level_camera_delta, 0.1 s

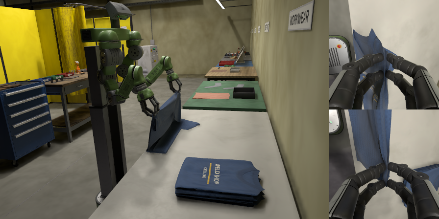R -87 413 1353, 34 94 -9, 90 -35 -26, 1, tips 18 -3 147, 18 14 147, -18 12 147, -18 -5 146. L 84 413 1934, 33 94 -9, 90 -35 -27, 2, tips 18 10 147, 18 -8 146, -18 -7 146, -18 10 147. Base. Camera 1448, -1 28 96, 100 5 0

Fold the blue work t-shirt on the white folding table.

R509503498500500500499t500526484i500463478m500462476r500533477 L509505497500500500498t500474485i500535478m500534477r500464477 B500500500
